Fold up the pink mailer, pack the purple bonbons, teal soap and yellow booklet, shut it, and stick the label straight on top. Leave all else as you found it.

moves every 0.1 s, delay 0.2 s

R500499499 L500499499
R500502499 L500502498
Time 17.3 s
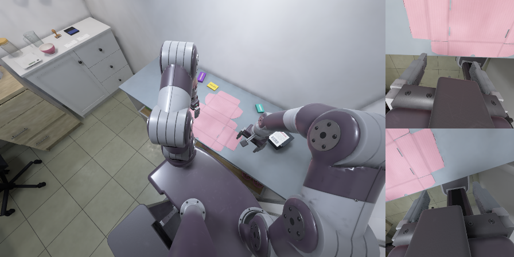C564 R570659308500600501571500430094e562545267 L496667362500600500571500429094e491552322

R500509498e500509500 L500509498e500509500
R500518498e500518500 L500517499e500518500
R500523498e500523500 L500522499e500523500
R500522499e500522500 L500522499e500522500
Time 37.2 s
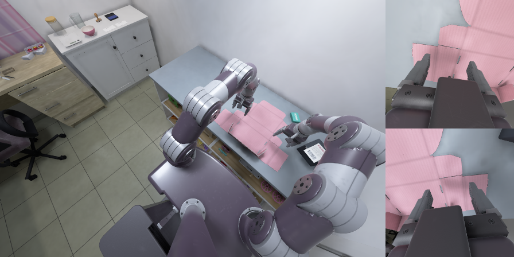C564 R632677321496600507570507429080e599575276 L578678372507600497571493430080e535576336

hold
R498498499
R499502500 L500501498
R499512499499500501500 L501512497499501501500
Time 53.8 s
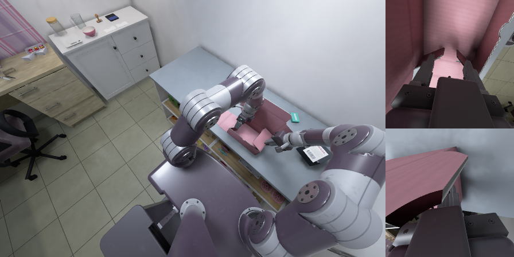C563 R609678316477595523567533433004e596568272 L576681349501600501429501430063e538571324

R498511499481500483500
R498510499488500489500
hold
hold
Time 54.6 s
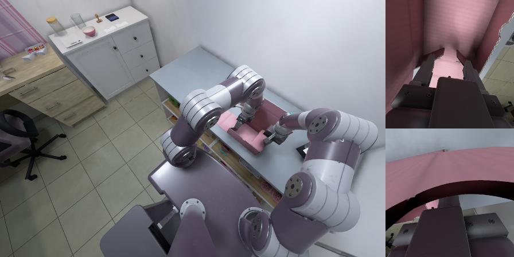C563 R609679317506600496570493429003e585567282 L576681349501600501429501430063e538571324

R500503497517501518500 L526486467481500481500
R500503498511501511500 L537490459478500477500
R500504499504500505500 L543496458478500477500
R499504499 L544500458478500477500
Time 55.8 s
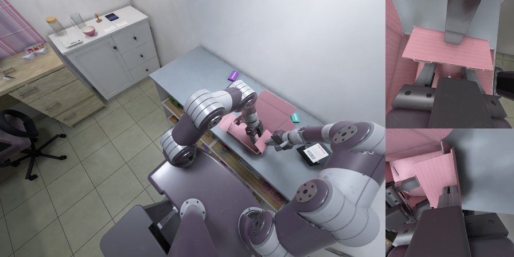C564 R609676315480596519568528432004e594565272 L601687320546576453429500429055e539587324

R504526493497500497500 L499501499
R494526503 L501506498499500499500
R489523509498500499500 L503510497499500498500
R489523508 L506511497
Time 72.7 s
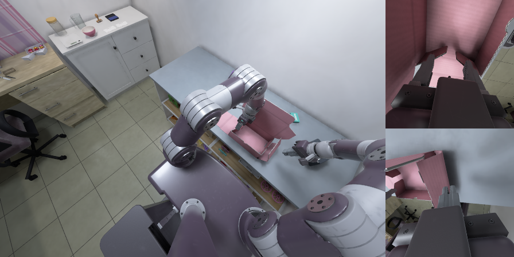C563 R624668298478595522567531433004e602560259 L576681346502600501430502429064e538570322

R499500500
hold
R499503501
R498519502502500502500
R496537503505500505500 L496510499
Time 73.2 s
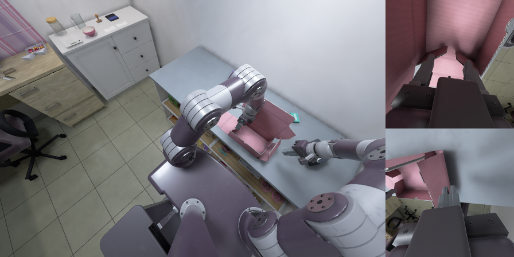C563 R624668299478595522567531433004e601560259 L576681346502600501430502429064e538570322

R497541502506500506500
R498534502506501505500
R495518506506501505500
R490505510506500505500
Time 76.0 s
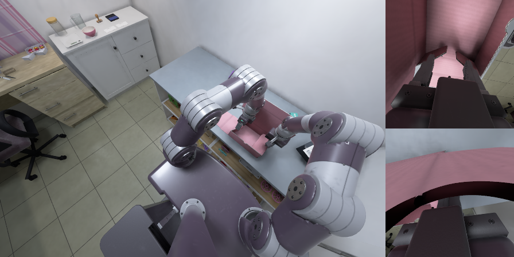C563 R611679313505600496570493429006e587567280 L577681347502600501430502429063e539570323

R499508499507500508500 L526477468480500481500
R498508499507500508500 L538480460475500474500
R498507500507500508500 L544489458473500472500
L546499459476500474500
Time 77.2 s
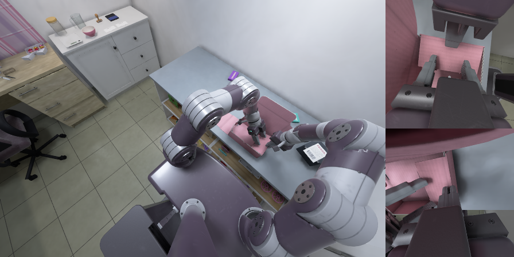C563 R611679312489599511570515431004e593566274 L602680318548574453430500429055e539581324

hold
L500500501
L500500502
hold
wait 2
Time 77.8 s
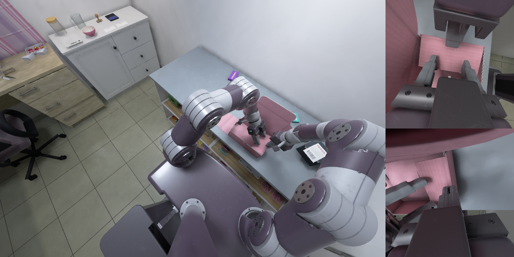C563 R611679312489599511570515431004e593566274 L602680319548574453430500429055e539581324

R499507500502501502500 L501506498
R499507500503501504500 L503513497
R499506500504500505500 L504515496500500501500
R499505500504500505500 L503514497501500501500
R499504500504500505500 L502513498
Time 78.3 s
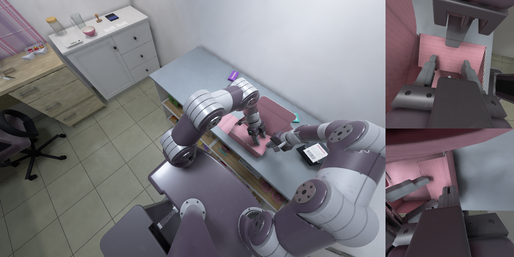C563 R611679312487598513569518430004e594566273 L602682318548574453429500429055e540584324

R499502500504500504500 L501511498
R500496499 L501507498
R503490495 L500502499
R513492485499500499500
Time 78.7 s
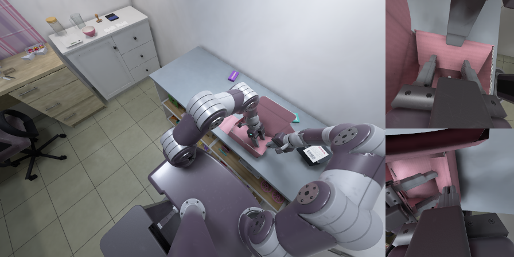C563 R610679312481596519568527432004e596566271 L603688317547575453429500429055e541588323

R521500477497500498500
R516515483496500497500
R504525495497500497500 L500502499
R492524506498500498500 L501506498
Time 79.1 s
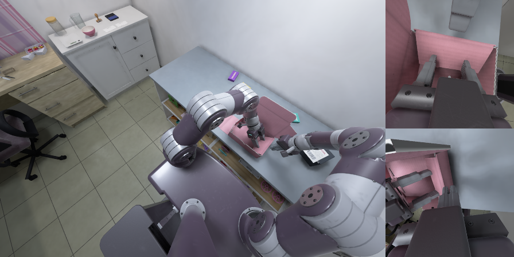C564 R615677306482597518569525432004e598565267 L603688317547575453429500429055e541588323

R486515511 L502510496499500499500
R490506509 L505511494
L507509492
L508505491
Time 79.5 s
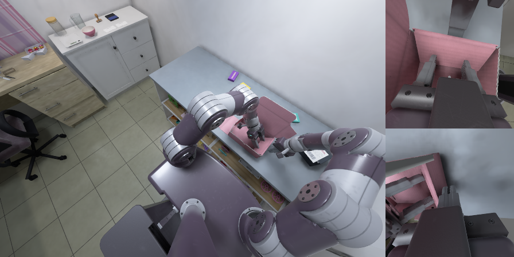C564 R614686307484598515569521431004e598571271 L604690316547574453429500429055e542590323

L508501491
L508500490
L508500490
R496500503 L508501491
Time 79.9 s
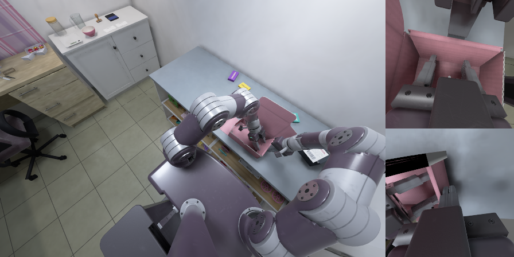C563 R614686308485598514569521431001e598571271 L606692314547574453429500429055e543593322

hold
L502502497
R497499501 L498503500
R500497498500500500500 L497505501
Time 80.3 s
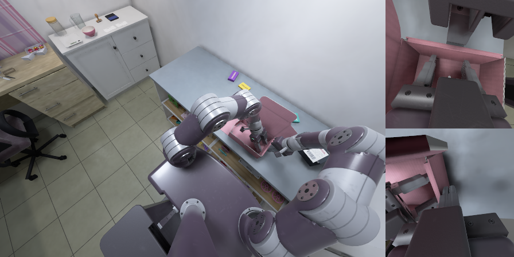C563 R614686308485598514569520431001e597571272 L608693312547575453429500429055e544593320

R504492495499500499500 L497505501
R504480495498500497500
R500472499496500496500
R492479507495500496500
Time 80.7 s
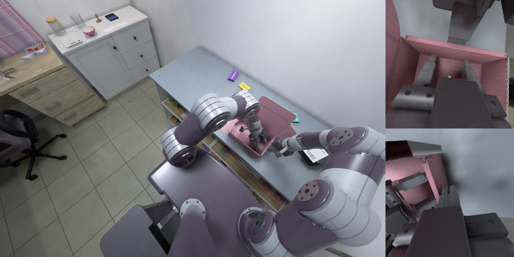C564 R614685307486598513570519431004e598570271 L608694312547574452429500429055e544594321

R487491513496500496500
R490503510497500497500
R495510504498500498500
R499512500498500499500
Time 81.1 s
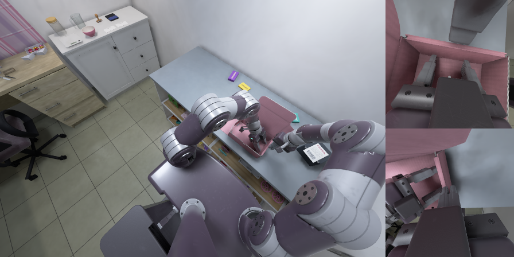C563 R612677310492599508570512430004e592564272 L608694313548574452429500429055e544595321

R499511499498500498500 L497503500
R499511499496500497500 L494500504500500500500
R500511499494500495500 L490497508499500499500
R500511499495500496500 L492496508
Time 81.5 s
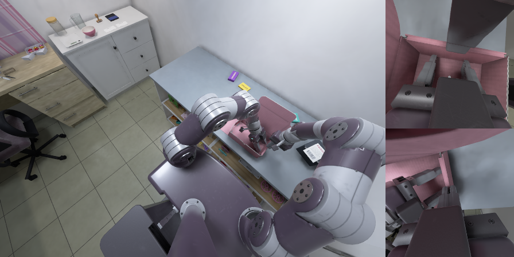C563 R612679311495600506571508430004e592566275 L608694313548574453430500429055e545595322

hold
hold
hold
hold
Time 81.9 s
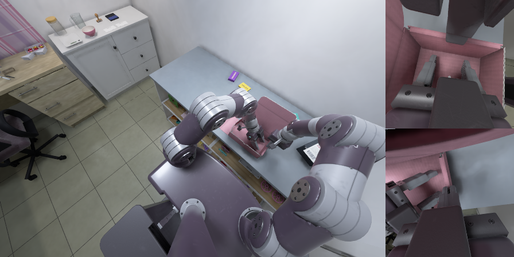C563 R612679311500600501571500429004e590566277 L605693315549573452430500429055e543594323

hold
L501500500
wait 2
L501500501
hold
R500509498 L500497501501500501500
R500504498 L493483506504500504500
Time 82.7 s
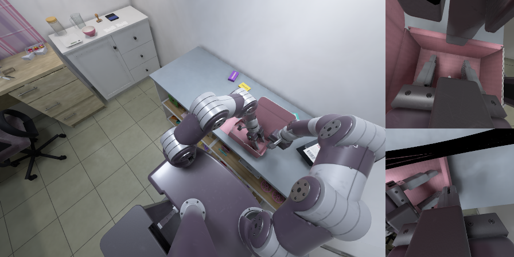C563 R612679312500600501571500429004e590566277 L606693315549573452430500429055e543594323

R500498498 L484468512507500508500
R500492499 L477460519510500510500
R499486499500497500510 L471459524511500512495
R494486499500485500500 L465467530513500514500
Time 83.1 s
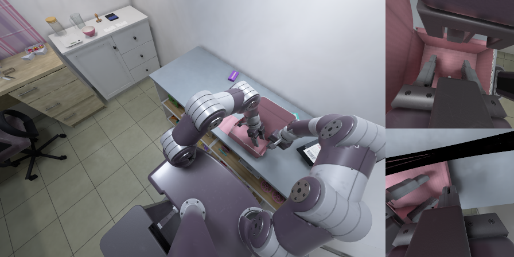C564 R611679311500600500571500429004e588565276 L601684319543579457430500429055e540585322

R490491500500471500510 L460477535515501516494
R488494502500462500500 L456487540516500518500
R487495504501460500510 L454494542516498518491
R486496506501459501500 L453498542514491517500
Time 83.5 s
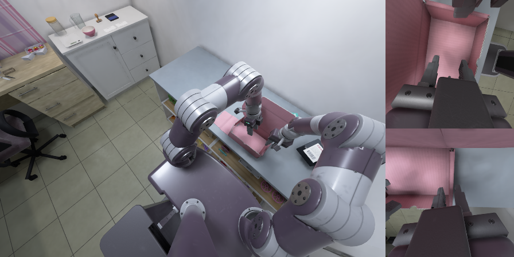C563 R609674311500600500588500452023e587562275 L587672332527593475430501429045e534567321

R485498509502457501511 L453500541511481516491
R482501516503456501500 L456502537507468513500
R479504523504455502510 L459505533504458509491
R478509526505454502500 L463507531502453506500
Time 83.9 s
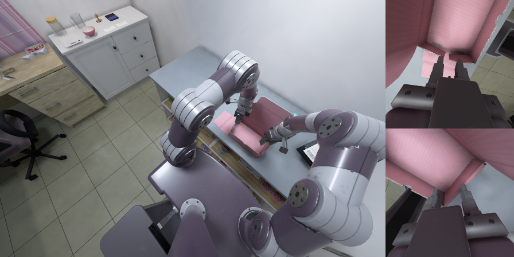C564 R603673314499600502599501511044e583561275 L568671350508600494445499417027e529561324

R480516525505457502500 L465510530501451505493
R487530517504472502500 L468514531501451504500
R494541507502488501500e506531519 L470517532501451503496e495509512
R498541500 L473521534500451502500
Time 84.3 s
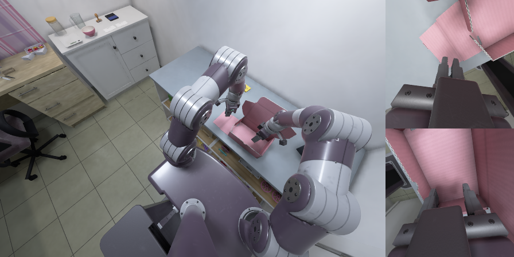C564 R595678325495600505574501567054e580566281 L553675363502600499509499400011e524561330

R500533499 L475523534500454501500
R500524499 L483517522500471501500
R500515499 L493506508501488500500
R500508497
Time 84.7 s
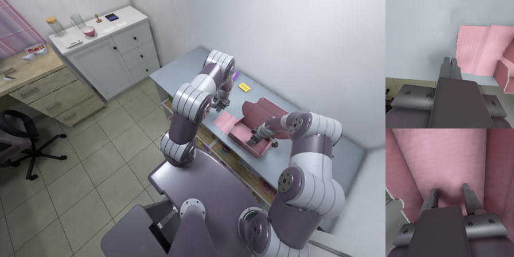C564 R594695326494600505570501571054e582579287 L543685377500600499568499427004e520570340

R500508497
hold
hold
hold
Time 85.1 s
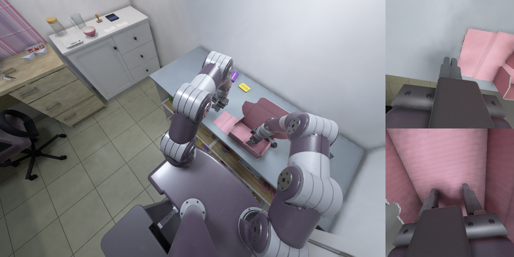C563 R595696327495600506571499571053e583581288 L542685378500600500571500430004e520572342

hold
L501499499
L501499498
hold
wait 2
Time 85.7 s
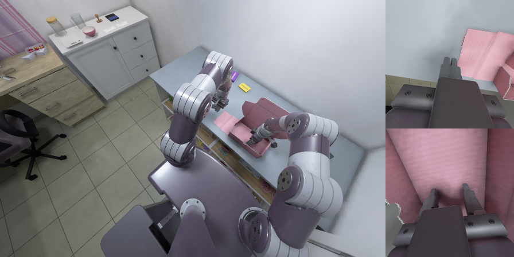C563 R595696327495600506571499571053e583581288 L543685378500600500571500430004e520572342

R500509497 L502511497
R500510497 L503522495
L503526495
L502523496500501501500
L502517497
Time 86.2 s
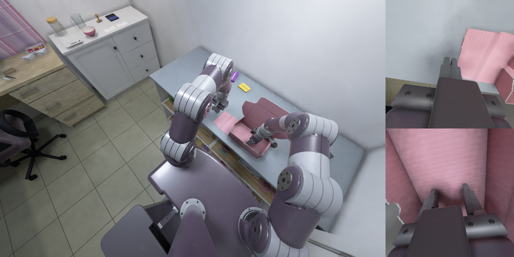C563 R595696327495600506571499571053e583581288 L543690377500600500571500430004e521575343

L503511497500500500500
L504506496
L506502495
L507502494
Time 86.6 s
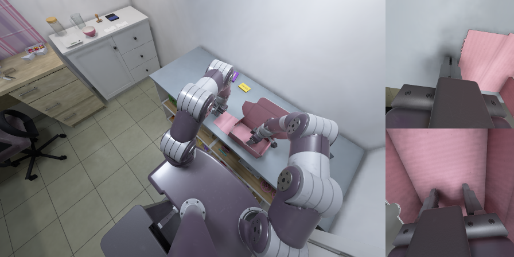C563 R595696327495600506571499571053e583581288 L544698375500600500571500429004e523581344

L507501494
L506496495498500498500
L505490496495500495500
L505485495491500491500
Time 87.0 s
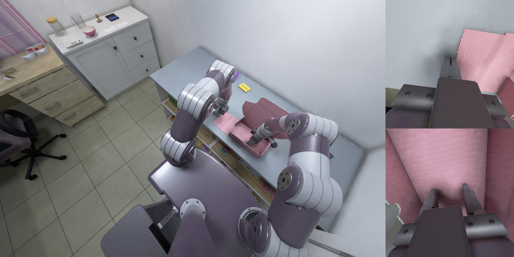C563 R595696327495600506571499571053e583581288 L546697374500600500571501429001e525581343

R499510498 L507484494488500488500
L510483491486500486500
L513483488485500485500
L517486485486500485500
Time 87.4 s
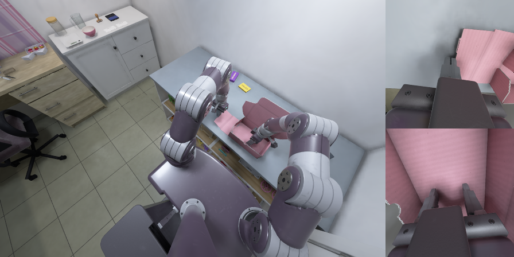C563 R595696326495600506571499571054e583581288 L546693373510599490570486430001e521578345

L519489483487500487500
L520494482489500488500
L517496485491500490500
L511507490493500493500
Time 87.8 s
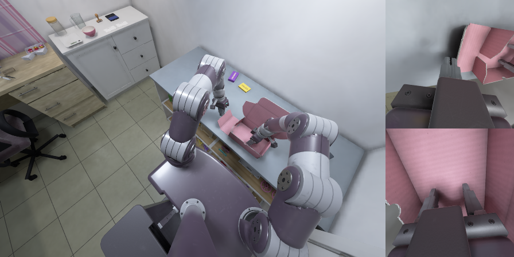C563 R595696327495600506571499571054e583581288 L552686368528592472565460435003e516578347

L506518495495500495500
L503524497497500497500
L503522497
L504512495
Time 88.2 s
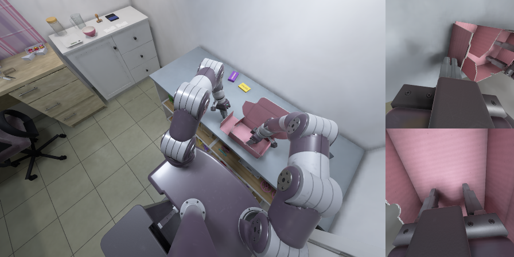C563 R595696327495600506571499571054e583581288 L556689364538585462560447440003e516584349

L506501494
L507493493499500500500
L507487493499500499500
L507484492499500499500
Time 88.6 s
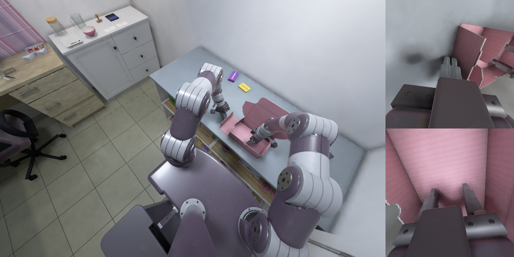C563 R595696327495600506571499571054e583581288 L557694363539584462559446441003e517588350

L509482491
L511480488500500501500
L513480486
L516484484
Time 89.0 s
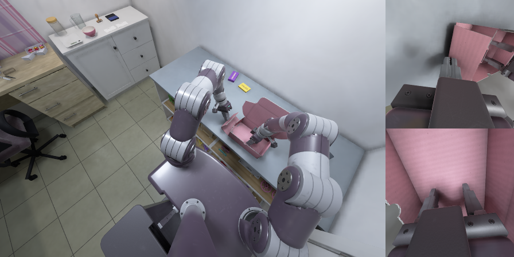C563 R595696327495600506571499571054e583581288 L559688360539583461559445441003e518583348

L517488482500501501500
L518492482501501501500
L517495483502500502500
L515497485504500504500
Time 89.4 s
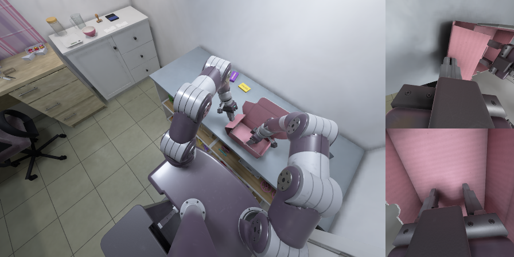C563 R595696327495600506571499571054e583581288 L565681355538584462560446441003e521576343

L513500486506500507500
L511503489508500509500
L507507492508500509500
L505509494507500508500
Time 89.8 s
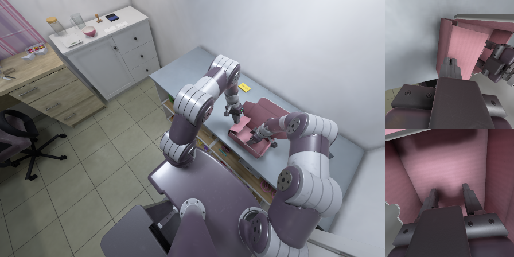C563 R595696327495600506571499571054e583581289 L571678349534588467562453438003e526572337

L504511494506500508500
L503513495510500512500
L501514495516501517500
L500514496518501520500
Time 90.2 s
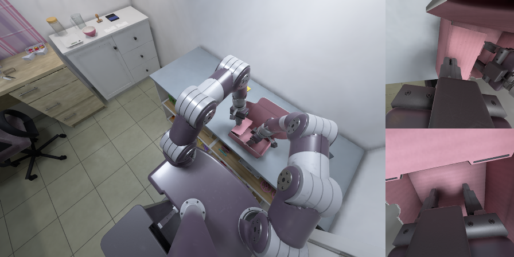C563 R595696327495600506571499571054e583581289 L574679347523595477567468433004e531569332

L499513498517500519500
L498511499511500512500
hold
L497508500
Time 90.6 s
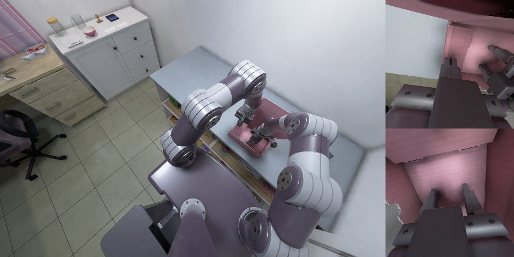C563 R595696327495600506571499571054e583581289 L574681347499600501571502429004e539568324

hold
hold
hold
R499504498 L497508499496500497500
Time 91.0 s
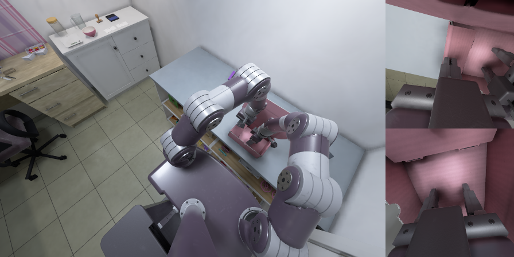C563 R595696327495600506571499571054e583581289 L574681347495600506571508430004e541568322

R498495498501500503500 L497507500492500493500
R495476502507500509500 L497507500491500492500
R491457507514501515500 L497506499492500493500
R487449512519501520500 L498506499493500493500
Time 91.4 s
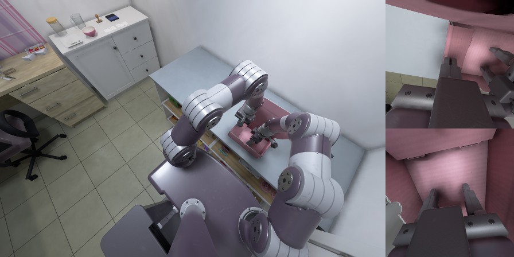C563 R594694326492599507570500571054e582580288 L573681346501600499571499429004e539567323

R483453517522500523500 L498506499493500493500
R476474526523500523500 L498506499494500494500
R471496532522500521500 L499506499495500495500
R477510525515501514500 L499506499495500496500
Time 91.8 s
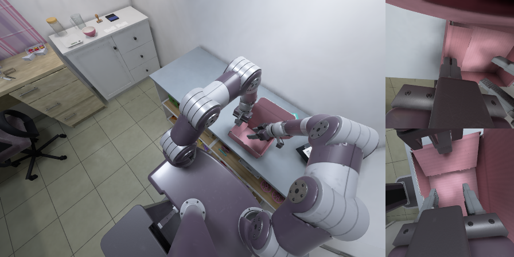C563 R588676332466588533570501571054e586569279 L573680347510599490570486430003e535567327

R488514513 L499506499496500496500
R493515506 L499506499497500496500
R495514504 L499505499497500497500
R496514503500500500500 L499505499496500497500
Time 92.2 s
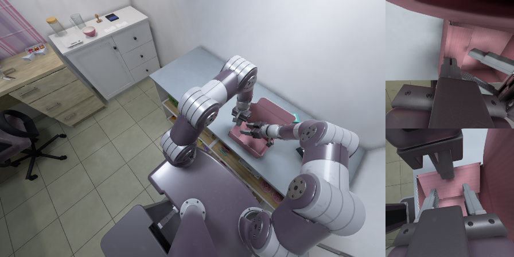C563 R580680341453575547571500571054e588579280 L573680346516597484569478431003e533567329

R497515503499500499500 L499505499497500497500
R498512503 L499504499498500498500
R498510501 L499503499
R498506500 L496497501
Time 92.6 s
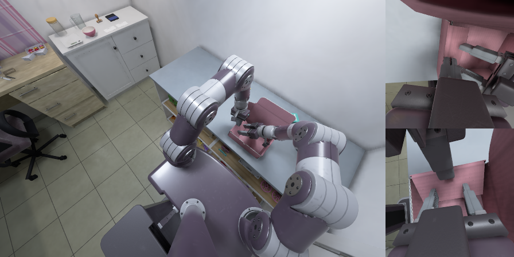C563 R578686342453575546571500571054e588584282 L573680346520596480568472432003e531568330

L492491506501500501500
L483493516502500503500
L476500523504500503500
R499500499 L482515515504500503500
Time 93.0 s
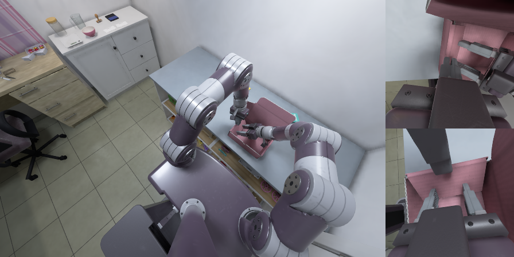C564 R577688342453575546571500571054e587586282 L570678348519596480568473432004e529567330

R499501500 L495525504503500503500
R498506501 L507523493502500503500
R497510503501500501500 L512515487
R494510505 L509506490
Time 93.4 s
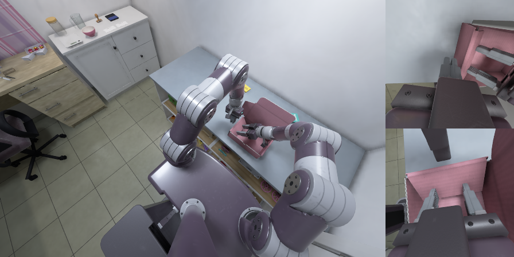C564 R577688342453575546571500571054e587586282 L566685353515598484569478431004e529570334

R492508506 L503501495
R491504508
R490501509
R490500509 L502500497
